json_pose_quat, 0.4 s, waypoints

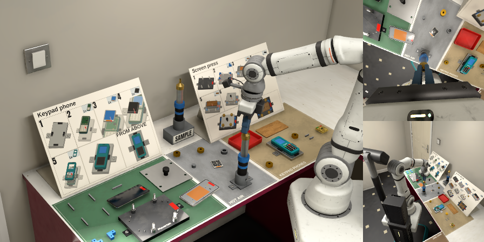R 341 -110 229, 5 -2 -100, -36 -93 0, 7. Base. Camera 535 1407 1223, 1 -84 -54, -100 -3 3
{"arm": {"position": [0.341, -0.110, 0.229], "rotation": [0.004, 0.983, -0.183, 0.029], "gripper": 0.007}, "base": [0.000, 0.000, 0.000]}

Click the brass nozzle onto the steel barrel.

{"arm": {"position": [0.336, -0.108, 0.224], "rotation": [0.017, 0.978, -0.182, 0.101], "gripper": 0.000}}
